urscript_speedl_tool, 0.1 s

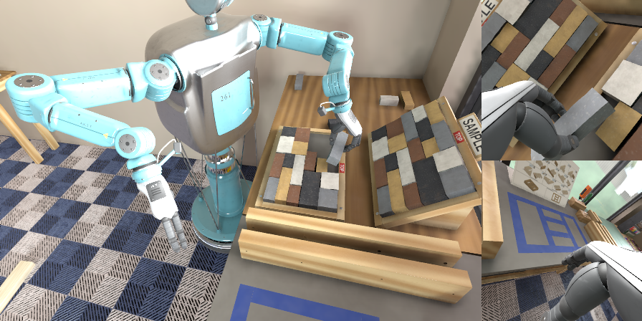R -216 551 390, 0 100 0, 40 0 -92, 96, tips 15 -12 123, 21 106 124, 4 106 125. L 280 634 744, -26 96 14, -86 -29 43, 31, tips 15 -24 124, 21 -70 125, 4 -70 125. Base. Camera 715, -7 67 74, 100 10 0

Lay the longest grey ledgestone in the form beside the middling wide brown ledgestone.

speedl(in_tool([0.000, 0.000, 0.000, 0.00, 0.00, 0.00]), a=5) # right
rq_move(0) # right
set_thumb([0.000, 0.000, 0.000]) # right
set_index([0.000, 0.000, 0.000]) # right
set_middle([0.000, 0.000, 0.000]) # right
speedl(in_tool([0.000, 0.000, 0.000, 0.00, 0.00, 0.00]), a=5) # left
rq_move(214) # left
set_thumb([0.000, 0.000, 0.000]) # left
set_index([0.000, 0.000, 0.000]) # left
set_middle([0.000, 0.000, 0.000]) # left
set_base([-0.215, -0.100, 0.47])
